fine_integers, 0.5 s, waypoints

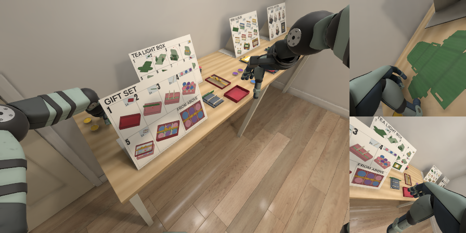R 525 -233 301, 0 0 -100, 100 0 0, 81, tips 13 -10 103, 18 89 104, 3 90 105, -11 90 102. L 647 341 16, 0 -1 -100, -89 -46 0, 36, tips 13 -6 94, 13 -73 96, 5 -37 62, -9 -33 55. Base. Head 0 46. Camera 135 1 568, 69 0 -72, 0 -100 0
52539,-23317,30142,-22212,-22210,32,8060,1254,-1034,10330,1775,8897,10428,331,8962,10528,-1055,8989,10218,64725,34123,1617,26849,-16232,53,3640,1290,-581,9427,1271,-7277,9570,526,-3686,6241,-871,-3330,5521,0,0,0,4,8012

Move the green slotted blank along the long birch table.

52481,-23362,30161,-22217,-22216,34,8060,1251,-1032,10330,1776,8896,10428,329,8961,10529,-1056,8988,10219,64570,34157,-239,26863,-16240,74,3626,1284,-561,9422,1315,-7331,9542,528,-3688,6253,-873,-3329,5531,2,14,-2,4,8020
